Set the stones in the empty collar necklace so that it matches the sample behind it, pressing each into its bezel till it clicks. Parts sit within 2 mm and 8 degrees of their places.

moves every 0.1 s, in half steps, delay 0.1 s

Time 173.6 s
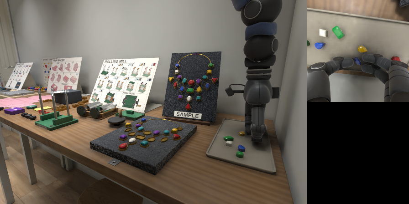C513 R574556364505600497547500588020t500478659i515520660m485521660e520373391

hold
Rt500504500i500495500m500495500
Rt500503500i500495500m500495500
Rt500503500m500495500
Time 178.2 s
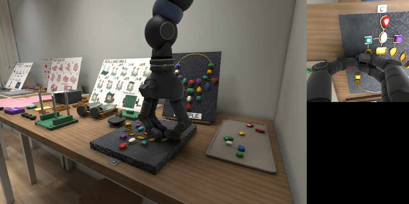C513 R504549353504600505421500562003t500485659i515511660m485511660e520363392

R500504500500500500500t500505498i500495497m500495497
R500502500t500502499i500498499m500498499
Rt500499500i500501500m500501500
Rt500498499i500503500m500503500
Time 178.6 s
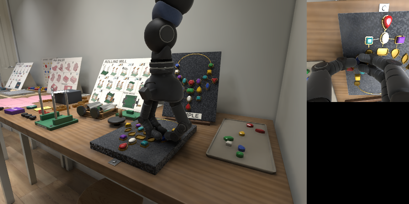C513 R504550353504600505421500561003t500485659i515510660m485511660e520364392

Rt500496500i500505500m500504500
Rt500495500i500505500m500505500
Rt500494500i500508500m500509500
Rt500496500m500510500
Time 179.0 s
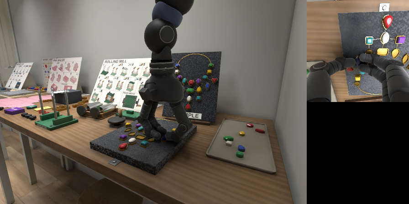C513 R504551353504600505421500561010t500482659i515514660m485514660e520365392

Rm500509500
Rm500507501
hold
hold
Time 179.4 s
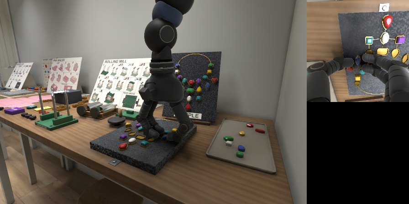C513 R504550353504600505421500561021t500478659i515520660m485522659e520364392

Rm500502502
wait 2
R496486500500500506500m500501502
R494476504502500514500
R484480512502500516500m500499500
R472492520502498514500m500497499
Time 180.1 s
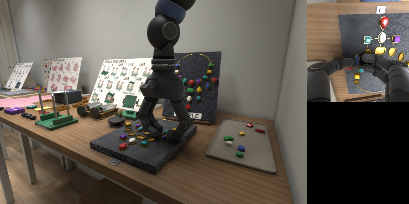C513 R503548354499600506421496561022t500478659i515520660m485524661e520362392

R476502516502498510500
R492508504
R498514498
R498514498
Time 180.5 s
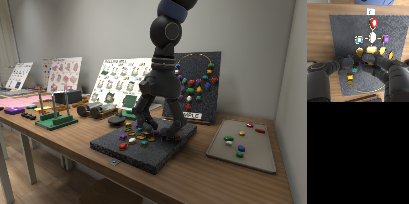C513 R499548357492599506421490561021t500478659i515520660m485521660e520361392

R496516500
R496514500t500498503
R496512502t500497504
Rt500497505
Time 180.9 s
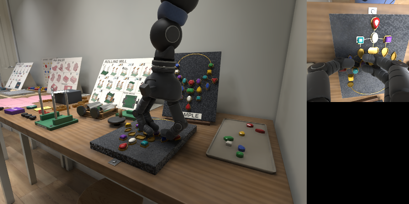C513 R500550356493600506421490561018t500480655i515520660m485520660e520363392

Rt500496506
hold
R494510502500500500500t500495507
R494498502496502496500t500494507
R496486504492502490500t500495505
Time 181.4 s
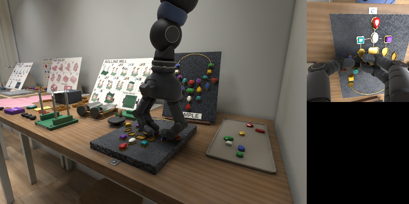C513 R500550356493600505421491561017t500480656i515520660m485520660e520363392

R516482506492500490500t500499501i500498500m500498500
R542484509494500492500i500499500m500499500
R572488513
R594494517e502486492
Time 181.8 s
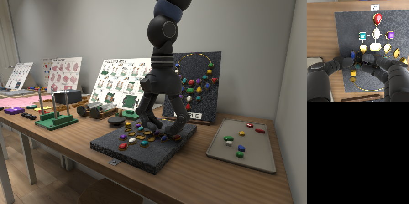C513 R502547357499600501421499561020t500477660i515520660m485520660e520357391

R610496520
R616498522
R616496520500502500500
R616496520
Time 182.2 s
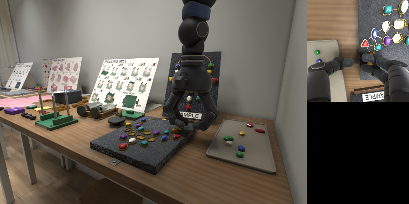C513 R526547362500600500421500562019t500478659i515519660m485519660e520354390

R616496522
R612498522
R600500517
R588500515500502498500
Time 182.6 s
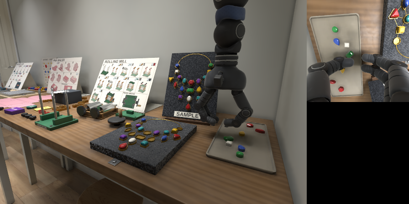C513 R551547367499600500422500562019t500478659i515519660m485519660e520357391

R564506511
R542510509
R524510502
R510504502
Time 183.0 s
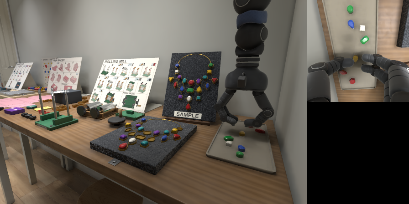C513 R566548370499600499422500563019t500478659i515519660m485519660e520363391

hold
R500496500
hold
hold
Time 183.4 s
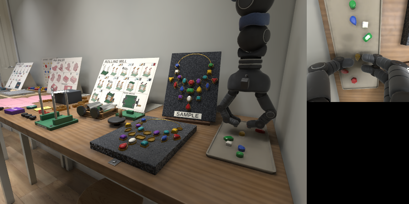C513 R567549370500600500422500563019t500478659i515519660m485519660e520364391

hold
R498506500
R500514500
R500520500502502500500
R498520500
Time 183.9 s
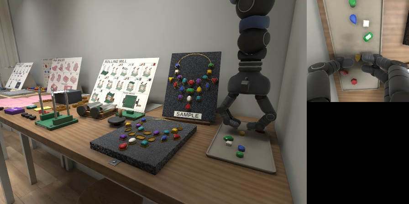C513 R568551370500600500422500563019t500478659i515519660m485519660e520366392

R498518498
R500512498
R498508498
hold
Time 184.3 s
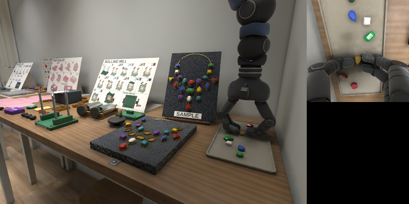C513 R568555371500600501423500564019t500478659i515519660m485519660e520371392

R498500498
Rt500504500i500496500m500496500
Rt500505500m500495500
Ri500495500
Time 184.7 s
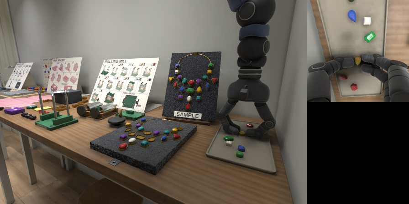C513 R568556370500600501423500564015t500480659i515518660m485518660e520372392

Rt500504500i500495500m500495500
Rt500504500i500495500m500495500
Rt500499500i500501500m500495500
R498498500i500501499m500495500
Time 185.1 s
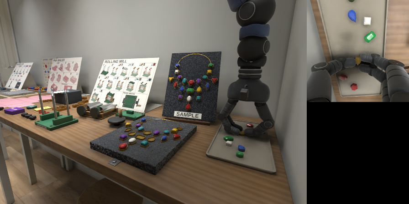C513 R568556370500600501423500564007t500484659i515515661m485512660e520371392

Rm500495500
Rt500503498i500497499m500499499
Rt500505498i500495499m500500499
Ri500496499
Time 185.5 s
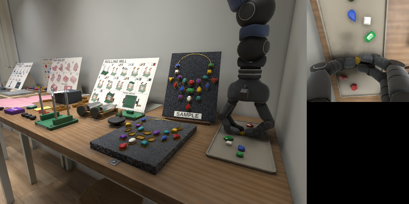C513 R568556370500600501423500564007t500483659i515515660m485508660e520372392

hold
Ri500495498
Rt500504498i500494497m500499499
Rt500503499i500495498
hold
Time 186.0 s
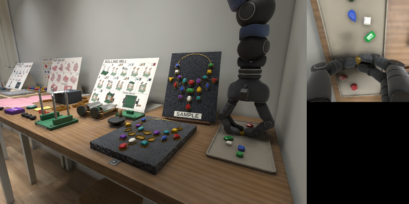C513 R568556370500600501423500564006t500484658i515515661m485509659e520372392

Rt500504498i500494497
hold
hold
R498486500
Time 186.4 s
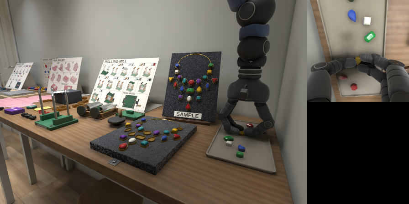C513 R568556370500600501423500564006t500484659i515515661m485509659e520372392

R494476498
R476468494
R450466489500498500500
R420464483498496500500
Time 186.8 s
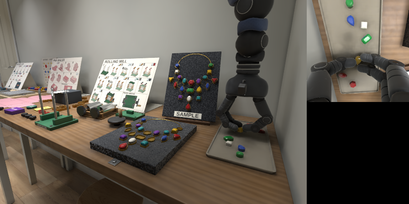C513 R565551370500600501423500563006t500484659i515515661m485509659e520367392

R396468476498494500500
R380480474500494500500i500493496e502466490
R376492472500494500500t500505497i500492496m500498499e502486494
R374500472500494502500t500506497e502498496
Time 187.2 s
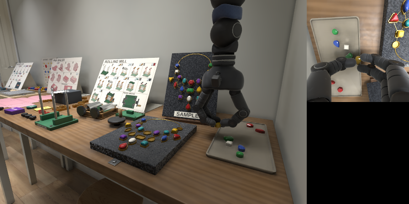C513 R542546365501600500420500560006t500484659i515515661m485509659e520356390

R378500472500494502500e500504502
R374500474500494502500
R374498472498494502500
R388498474500494500500
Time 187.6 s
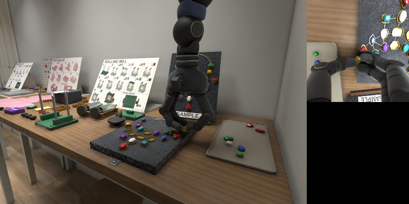C513 R516547359500600501417500556005t500484659i515515661m485509659e520355390

R404498479500494500500
R428500485
R450502489500498502500i500491495
R472502492
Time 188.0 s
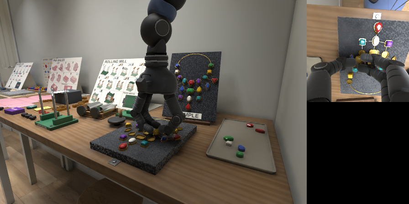C513 R499547355501600500416500554005t500484659i515515661m485509659e520358391

R484500496
R494498498
hold
hold
hold
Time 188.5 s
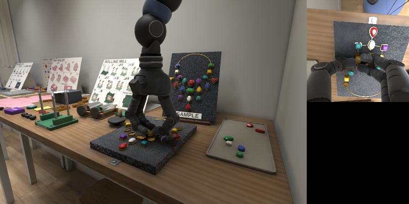C513 R495547354500600500415500553005t500484659i515515661m485509659e520360391

hold
R498504498
R498510498
R498512498
R498510498
R498508498
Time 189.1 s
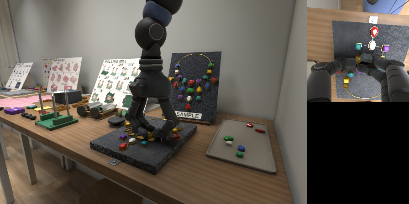C513 R495549354500600500415500553005t500484659i515515661m485509659e520362392

R498506498t500505498i500493496m500499500
Rt500502499i500497499
Rt500499500i500501500m500501500
R498500498500498500500t500497500i500502500m500502500
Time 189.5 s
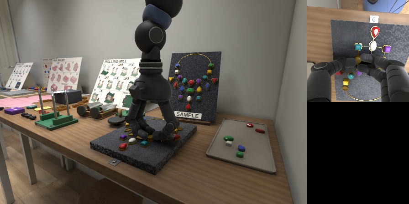C513 R495551354500600500415500553005t500484659i515515661m485509659e520364392

Rt500496500i500504500m500504500
R500500498500500500500t500495501i500505500m500505500
Rt500494501i500503500m500508501
R500498500t500494501
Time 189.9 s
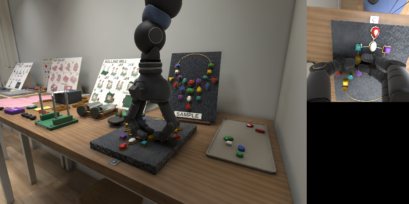C513 R495551354500600500415500553010t500482658i515518661m485511659e520364392

Rt500494501m500505500
Ri500500499m500503500
Rt500496502
hold
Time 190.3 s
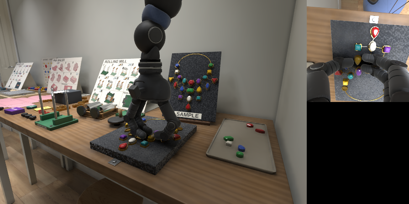C513 R495551354500600500415500553019t500478657i515520661m485519660e520364392

hold
R500488500504500504500
R496476502508500510500t500498502
R482480508508500514500t500501501
R468490514508500512500t500503499
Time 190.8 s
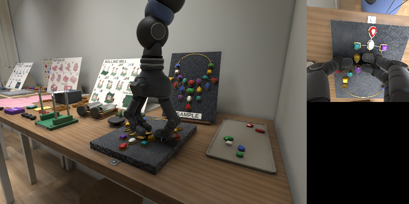C513 R494548355496600503415495553022t500475659i515520660m485519660e520362392

R474502512t500503499
R490508504
R498514498t500501500
R498516498
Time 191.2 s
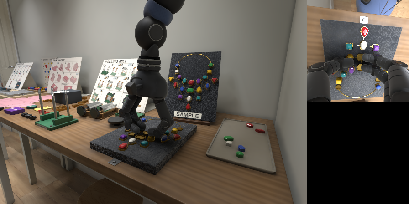C513 R490549357492600505416490553018t500479658i515520660m485519660e520363392

R498516500
R498514500
Rt500497505
R494512502
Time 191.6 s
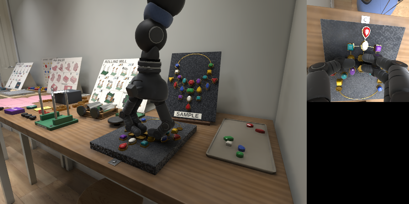C513 R491550356493600505416491553015t500482654i515520660m485519660e520364392

R494512502502500504500t500496507
Rt500495508
Rt500494508
R494510502500500500500t500493509
R492500502496500494500t500492509
